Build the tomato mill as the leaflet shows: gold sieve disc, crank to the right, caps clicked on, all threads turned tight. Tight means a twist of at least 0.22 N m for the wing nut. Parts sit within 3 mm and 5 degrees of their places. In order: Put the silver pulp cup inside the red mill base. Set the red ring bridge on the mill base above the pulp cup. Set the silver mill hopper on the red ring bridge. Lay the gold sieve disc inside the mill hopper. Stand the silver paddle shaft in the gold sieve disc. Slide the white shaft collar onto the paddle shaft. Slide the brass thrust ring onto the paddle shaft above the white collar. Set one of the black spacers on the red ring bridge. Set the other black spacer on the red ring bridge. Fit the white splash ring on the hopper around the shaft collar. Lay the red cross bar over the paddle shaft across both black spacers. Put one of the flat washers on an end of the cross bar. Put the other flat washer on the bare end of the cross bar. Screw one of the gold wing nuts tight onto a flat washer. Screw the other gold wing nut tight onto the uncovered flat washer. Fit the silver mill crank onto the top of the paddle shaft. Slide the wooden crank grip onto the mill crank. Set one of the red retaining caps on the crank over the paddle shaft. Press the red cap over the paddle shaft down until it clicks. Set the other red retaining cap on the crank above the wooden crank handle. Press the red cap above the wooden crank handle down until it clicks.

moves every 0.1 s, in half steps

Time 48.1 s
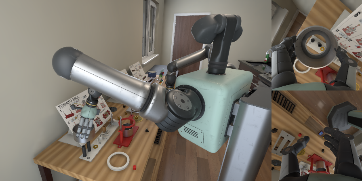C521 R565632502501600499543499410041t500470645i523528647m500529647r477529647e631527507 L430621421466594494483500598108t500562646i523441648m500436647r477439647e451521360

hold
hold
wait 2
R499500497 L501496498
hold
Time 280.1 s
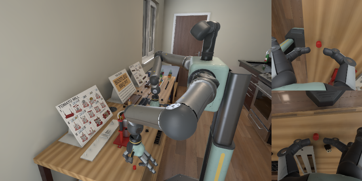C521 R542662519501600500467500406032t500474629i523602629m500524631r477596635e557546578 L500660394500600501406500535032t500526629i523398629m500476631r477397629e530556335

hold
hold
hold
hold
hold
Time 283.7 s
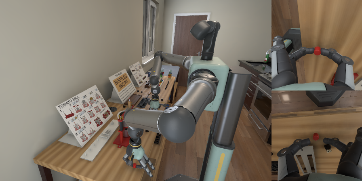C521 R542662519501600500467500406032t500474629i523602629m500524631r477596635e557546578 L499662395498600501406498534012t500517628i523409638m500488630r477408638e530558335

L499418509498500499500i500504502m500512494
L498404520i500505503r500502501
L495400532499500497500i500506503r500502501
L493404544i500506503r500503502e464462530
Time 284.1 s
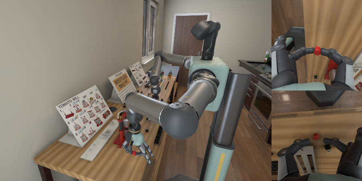C521 R543662519501600500467500406032t500474629i523602629m500524631r477596635e557546578 L498643398499600501406498534012t500517628i523415642m500488630r477413641e530554335

L490410557r500504502e453442542
L489418567498500499500i500505502e446426554
L488428576499500497500e447410568
L486436584499500497500i500504502m500512493r500502501e449404579
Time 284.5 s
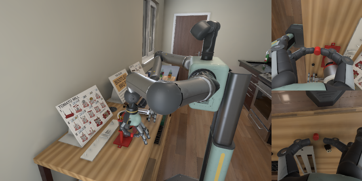C521 R542662519501600500467500406032t500474629i523602629m500524631r477596635e557546578 L496625413500600500406500534012t500517628i523421644m500488630r477417643e519538346

L483444589i500502501r500503501e454414587
L484448592e459432592
L485450593499500497500e464442590
L485450593r500503501e474440593
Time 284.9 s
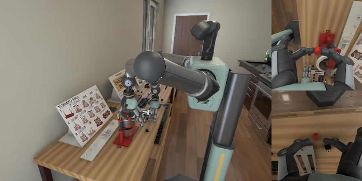C521 R543662519501600500467500406032t500474629i523602629m500524631r477596635e557546578 L492614430501600500406501534012t500517628i523422645m500488630r477420644e511522365

L484452592e482444591
L483452594e484458592
L484458595e484472592
L485484586501500498500e480490586
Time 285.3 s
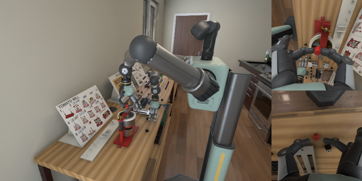C521 R543662519501600500467500406032t500474629i523602629m500524631r477596635e557546578 L488603454502600499406502534012t500517628i523422645m500488630r477422645e507511385

L488526569e476512574
L494550543
L497550517
L502534501
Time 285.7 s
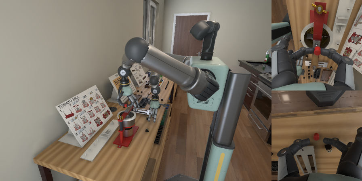C521 R542662519501600500467500406032t500474629i523602629m500524631r477596635e557546578 L486611465503600499406504534012t500517628i523422645m500488630r477422645e503515397

hold
L504502498
hold
hold
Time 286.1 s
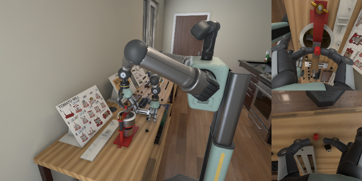C521 R543662519501600500467500406032t500474629i523602629m500524631r477596635e557546578 L486613465503600500406503534012t500517628i523422645m500488630r477422645e502516396

hold
hold
L503498495
hold
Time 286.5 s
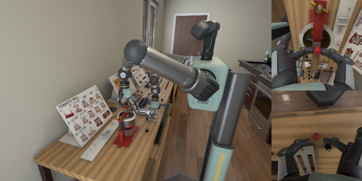C521 R543662519501600500467500406032t500474629i523602629m500524631r477596635e557546578 L486613464503600500406503534012t500517628i523422645m500488630r477422645e502516396

hold
hold
L504500500501500498500
L506502501
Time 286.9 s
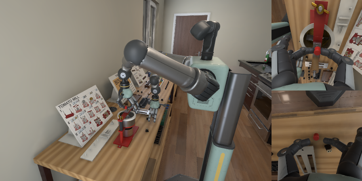C521 R543662519501600500467500406032t500474629i523602629m500524631r477596635e557546578 L487614464504600500406504534012t500517628i523422645m500488630r477422645e502517396

L507504500
L504506500
L503506499
L503506499
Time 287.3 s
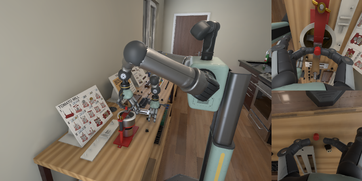C521 R543662519501600500467500406032t500474629i523602629m500524631r477596635e557546578 L487615464504600500406504534012t500517628i523422645m500488630r477422645e502517396

hold
hold
hold
L501504498
L501510498498500499500
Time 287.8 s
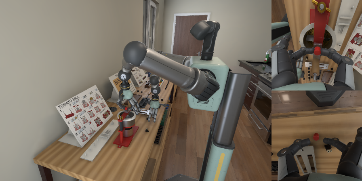C521 R543662519501600500467500406032t500474629i523602629m500524631r477596635e557546578 L487616464504600500406504534012t500517628i523422645m500488630r477422645e501518396

L501508498
hold
hold
R501512498 Lt500495498m500509495
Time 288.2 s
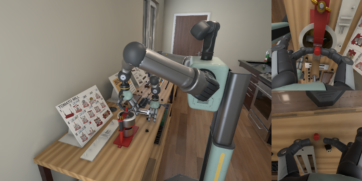C521 R543662519501600500467500406032t500474629i523602629m500524631r477596635e557546578 L487617464504600499406504534012t500517628i523422645m500488630r477422645e501518397

R499524497 L503498499t500498499m500503498
R500526500 Lt500501500m500500501
R500520500 Lm500499500
R501510498 Lt500501500
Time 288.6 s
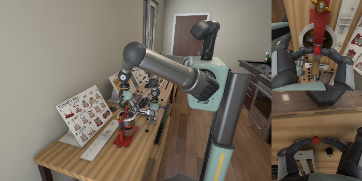C521 R542667519501600500467500406032t500474629i523602629m500524631r477596635e556550577 L487617465504600499406504534014t500518628i523422645m500487631r477422645e501518397

Rr500505496 L504496498t500501500m500499500
Rr500505495 L504482498502500501500t500503500m500497500
R503500499r500505495 L504468498502500504500t500507501i500492496m500492500r500492496
Rr500505496 L514472496501500505500t500506500i500486492r500486493
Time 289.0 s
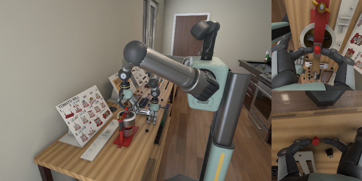C521 R542667519501600499467500406032t500474629i523602629m500524631r477599633e556551577 L487614464503600500406503534020t500521628i523421644m500483631r477421644e502517395

Rr500506495 L525484493500500507500t500503500i500486492m500496499r500486492
Rr500506494 L526500492t500499500i500487491m500499500r500487491
Rr500503497 L517510494501500503500i500489493r500488491
Rr500500499 L509516496i500492494
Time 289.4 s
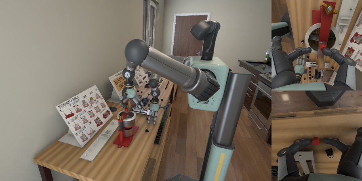C521 R542667519501600500467500406032t500474629i523602629m500524631r477604628e556551577 L491613463499600501406499534027t500523628i523404634m500479631r477403634e503516393

Rr500499501 L505518499i500494495r500495496
L505524499r500498498
L506532497t500501503e493512512
L507536495t500501504r500499499
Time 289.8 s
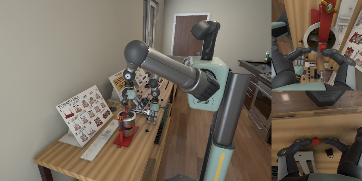C521 R542667519501600500467500406032t500474629i523602629m500524631r477603629e556551577 L491615464497600502406497534024t500521624i523398630m500479631r477398630e503517393

L510540494
L511540493t500502508i500499500
L512534491t500503510
L514518492t500504512
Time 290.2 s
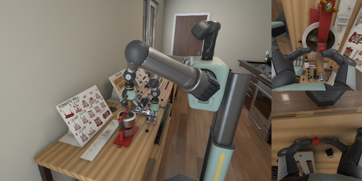C521 R542667519501600500467500406032t500474629i523602629m500524631r477603629e556551577 L490615464496600503406495534024t500520621i523397629m500479631r477398629e502517393

L515504490t500505513
L512506491t500505512
Lt500505510
hold
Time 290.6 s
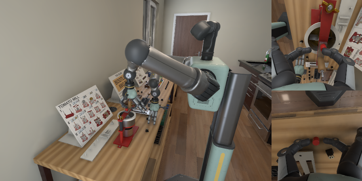C521 R542667519501600500467500406032t500474629i523602629m500524631r477603629e556551577 L491613463497600502406497534026t500522629i523397629m500479631r477398629e503516393

hold
L506518494
hold
hold
R499500497 Lt500505506
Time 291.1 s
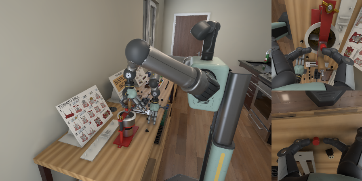C521 R542667519501600500467500406032t500474629i523602629m500524631r477603629e556551577 L491613463497600502406497534025t500522630i523397629m500479631r477398629e503516393

hold
Lt500505505
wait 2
Rt500504500m500497500 Lt500505505
Rt500505500m500495500
Rm500495500 Lt500505504
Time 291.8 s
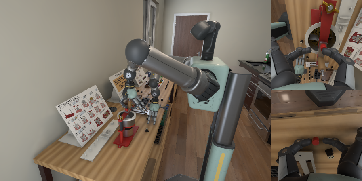C521 R542667519501600500467500406028t500477629i523602629m500522631r477603629e556551577 L492613463497600502406497534026t500523630i523397629m500479631r477398629e503516393

Rt500504500m500495500
Rm500495500 L506518494
Rt500503499m500495500 Lt500504504
Rt500503499m500495500
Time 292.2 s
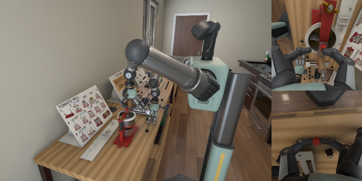C521 R542667519501600500467500406018t500480629i523602629m500516631r477603629e556551577 L492613463498600502406497534027t500523629i523397629m500479631r477398629e503516393

Rt500504500m500495500 Lt500503504
Rt500499500m500499500 Lt500503504
Rt500502498i500498502m500496497r500498502
Rt500504496i500496504m500491494r500494505
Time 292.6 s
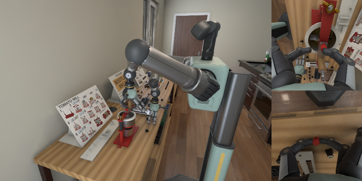C521 R542667519501600500467500406015t500481629i523602629m500514631r477602629e556551577 L492613463498600502406497534027t500523629i523397629m500479631r477398629e503516393

Rt500507496i500494505m500489493 Lt500502504
R500498500i500494505m500490495r500494505 L508508493
R500492500t500507497i500494505m500489495r500494505 L512496491t500502503
R503480499i500494505r500494505 L510484483
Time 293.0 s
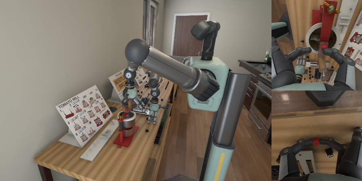C521 R542667519501600499467500406012t500482628i523597634m500512629r477596634e556550577 L492613463498600501406498534028t500525631i523397629m500479631r477398629e503516392

R504466498i500493505r500493505 L507474472t500500501
R502446497r500494504e505458499 L507470451t500498499
R499424495e511440502 L506472425t500497498
R493408492i500496503r500496503e517436503 L506478413
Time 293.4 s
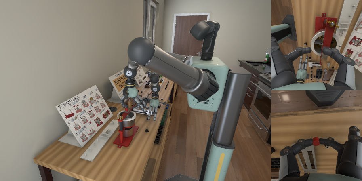C521 R542655519500600499467500406012t500482628i523590639m500512630r477589640e558541578 L493607452499600501406499534027t500524631i523397629m500479631r477398629e507514381

R489404487500500500500i500495503r500495503e517438498 L504482417
R483404481497500501500i500496502r500497502e517438491 L503484430t500499499
R475406476i500499500r500500499e512438486 L503488451
R468410472i500499501r500500499e506444478 L503492471
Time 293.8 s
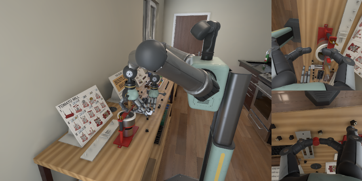C521 R538634515500600498467498406012t500482628i523585642m500512630r477585642e562527577 L493604436499600501406499534026t500522629i523397629m500479631r477398629e513515366

R462416466i500496502r500499500e498450471 L503496490
R456420461497500501500i500497501r500495503e495454465
R451424458i500501499r500494503
R446432453i500499500 L503498499500500500500
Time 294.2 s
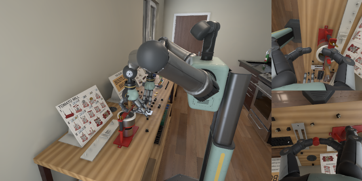C521 R528616506500600497467497406012t500482628i523583643m500512630r477582644e561516569 L493604435499600501406499534026t500522629i523397629m500479631r477398629e514516365

R442438445497500501500t500507497i500497501
R440444444r500498501
R438446443i500496502
R438448443499500502500e476476430
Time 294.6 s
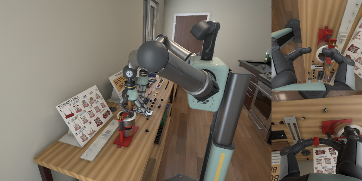C521 R514604494500600496467496406012t500483628i523579644m500512630r477578645e555511556 L493603435499600501406499534026t500522629i523397629m500479631r477398629e514516365

R438448443e479476428
R438452443496500502500e479482425
R435458441
R441484450
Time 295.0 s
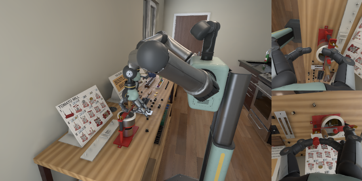C521 R499593481499600495467495406012t500483628i523578645m500512630r477578645e551507539 L493603435499600501406499534026t500522629i523397629m500479631r477398629e514515365

R456526461499500502500
R474552478
R490550494
R501532503 L504498505
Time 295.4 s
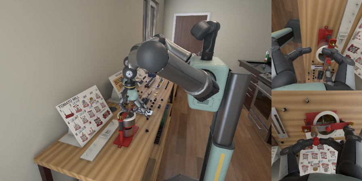C521 R491601475499600494467494406012t500483628i523578645m500512630r477578645e545512532 L493604435499600501406499534026t500522629i523397629m500479631r477398629e514515365

R505512503
R504500500499500502500
hold
hold
